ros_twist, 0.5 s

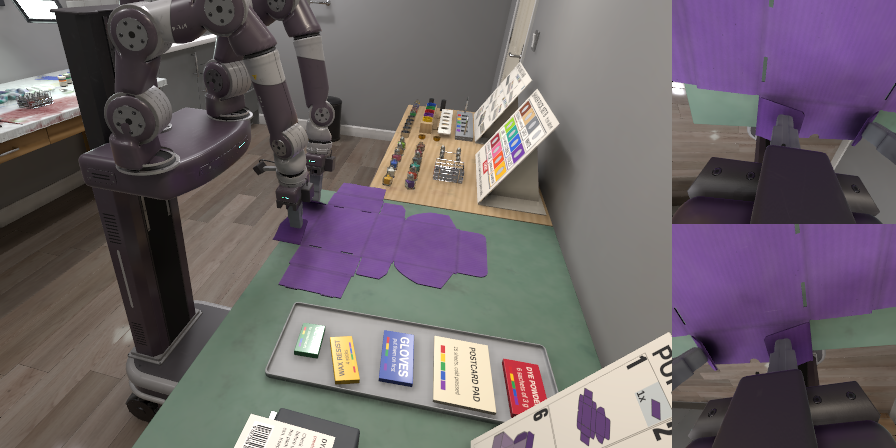R 357 -67 42, 1 17 -99, -1 -99 -17, 0. L 357 83 42, 0 -16 -99, -1 -99 16, 0. Base. Camera 662 -918 574, -20 84 -51, 96 26 5

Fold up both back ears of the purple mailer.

right_twist: {linear: {x: 0.105, y: -0.084, z: 0.111}, angular: {x: -0.12, y: 0.00, z: 0.00}}
right_gripper: {position: 0.000}
left_twist: {linear: {x: 0.110, y: 0.074, z: 0.112}, angular: {x: 0.11, y: 0.00, z: 0.00}}
left_gripper: {position: 0.000}
cmd_vel: {linear: {x: 0.000, y: 0.000}, angular: {z: 0.000}}
